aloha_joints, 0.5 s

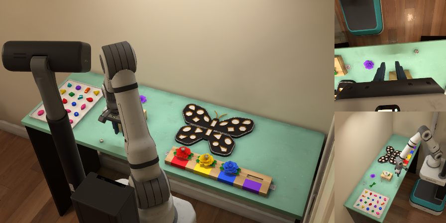R joints -46 25 121 -1 34 46, 374 315 88, 1 -1 -100, -1 100 -1, 27. Torso joints 462. Base. Camera -612 -449 1267, 66 36 -66, 44 -90 -5
[-0.795, 0.444, 2.103, -0.026, 0.593, 0.808, 0.25, 0.462, 0.000, 0.000, 0.000]

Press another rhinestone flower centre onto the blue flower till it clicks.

[-0.938, 0.619, 1.880, -0.009, 0.639, 0.932, 0.25, 0.462, 0.000, 0.000, 0.000]
